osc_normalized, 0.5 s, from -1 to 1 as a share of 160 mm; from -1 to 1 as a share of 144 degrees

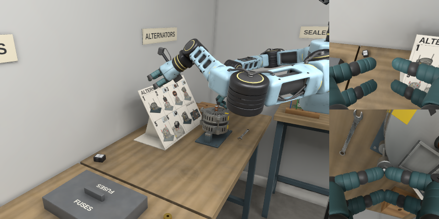R 452 -122 139, 9 -15 -99, 86 51 0, 0, tips 19 -8 109, 19 9 109, -19 5 108, -19 -5 108. L 627 299 331, 79 9 -61, 12 -99 0, 18, tips 19 17 109, 19 -17 109, -19 -18 109, -19 17 108. Base. Camera 83 1064 565, 50 -79 -34, -84 -54 0

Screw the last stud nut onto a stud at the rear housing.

[-0.019, -0.006, 0.000, -0.001, -0.002, -0.068, 1.00, 0.000, 0.012, -0.013, 0.000, -0.019, -0.019, 0.000, -0.020, -0.015, 0.000, 0.014, -0.014, 0.000, 0.000, 0.000, 0.000, 0.000, 0.000, 0.68, 0.000, 0.000, 0.000, 0.000, 0.000, 0.000, 0.000, 0.000, 0.000, 0.000, 0.000, 0.000, 0.000, 0.000, 0.000]
